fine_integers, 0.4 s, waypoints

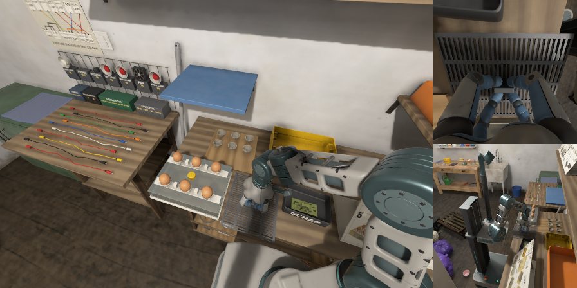R 335 132 876, 0 0 -100, -71 71 0, 21, tips 0 -21 156, 19 0 156, 0 19 156, -19 0 156. Base. Head 18 48. Camera 15 187 1548, 64 21 -74, 31 -95 0
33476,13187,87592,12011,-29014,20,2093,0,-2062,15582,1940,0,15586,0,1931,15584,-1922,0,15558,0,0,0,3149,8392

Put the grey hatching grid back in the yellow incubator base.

33489,13197,89837,12007,-29019,20,324,0,-1062,15082,140,0,14586,0,246,14620,-222,0,14658,20,2,0,3120,8381
